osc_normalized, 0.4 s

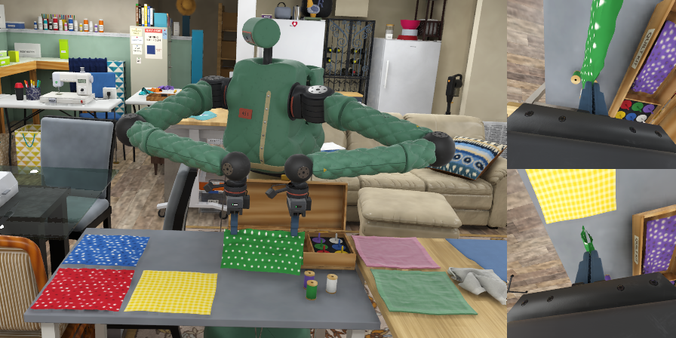R 739 219 210, -2 0 -100, -89 -46 2, 2. L 649 384 209, -2 -1 -100, -89 -46 2, 2. Base. Camera 2056 880 836, -87 -40 -28, -43 90 5

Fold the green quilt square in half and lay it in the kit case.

[-0.387, -0.133, 0.004, -0.052, 0.116, 0.000, 0.98, -0.377, -0.126, 0.004, -0.062, 0.106, -0.003, 0.98, 0.000, 0.000, 0.000]
